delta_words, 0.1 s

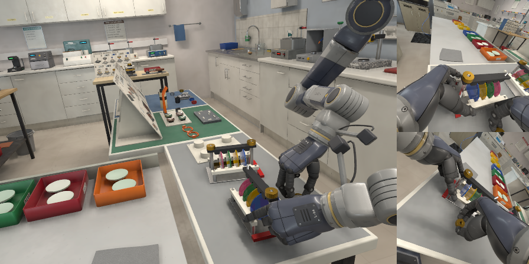R 207 388 553, 0 100 0, -98 0 -20, 17, tips 15 29 125, 24 60 126, 6 60 125, -9 40 58, -21 40 53. L 121 377 477, -20 65 74, 97 1 25, 61, tips 16 4 125, 16 -98 126, 6 -45 63, -11 -43 56, -22 -42 51. Base. Camera 1274, -3 35 94, 100 8 0

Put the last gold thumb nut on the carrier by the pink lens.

R left 2 up 22 away 1 ccw 8 close 15t501516496i498492497m500494497r500501499l500501499 L right 1 down 1 away 3 tipaway 0 close 15t505467501i500537501m500500500r500500500l500500500 B500500500
